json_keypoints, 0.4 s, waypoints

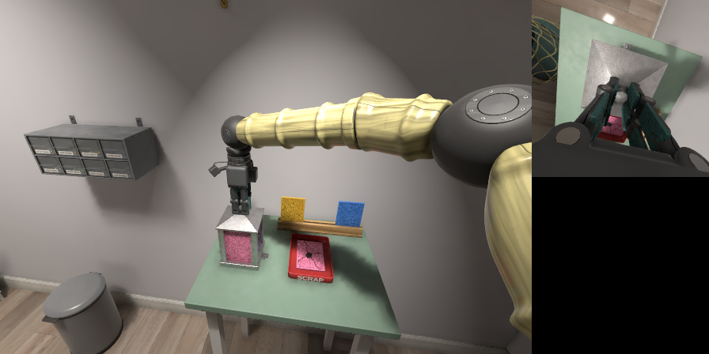R 595 424 196, 0 1 -100, 92 39 1, 17. Base. Camera 126 47 590, 76 47 -44, 53 -85 0
{"arm": {"points": [594.8, 422.9, 315.7, 578.1, 416.5, 195.6, 612.4, 431.0, 195.8]}, "base": [0.0, 0.0, 0.000]}

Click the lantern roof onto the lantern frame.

{"arm": {"points": [595.6, 424.1, 300.1, 586.5, 419.5, 180.2, 604.9, 427.4, 180.1]}}
